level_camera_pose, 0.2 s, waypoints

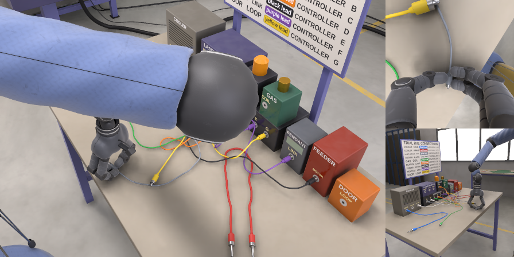R -229 867 707, -7 100 6, -63 1 -77, 4, tips 0 -16 159, 15 10 160, -15 13 161. Base. Camera 874, 0 70 71, 100 0 0
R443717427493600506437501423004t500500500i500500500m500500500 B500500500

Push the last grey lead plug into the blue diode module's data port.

R443717427494600506437501423000t500512492i500490494m500488494
